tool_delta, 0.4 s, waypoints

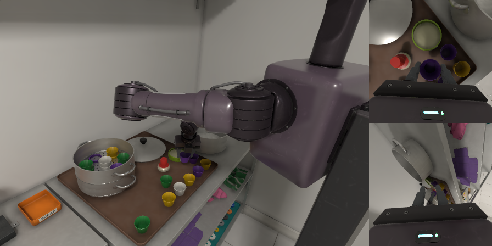R 408 525 932, -83 53 20, 29 70 -66, 28. L 37 591 837, -5 94 33, 99 0 16, 51. Base. Camera 676, 3 45 89, 100 -6 0

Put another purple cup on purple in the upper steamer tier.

R500500500500500500500 L532434420506500485494 B500500500
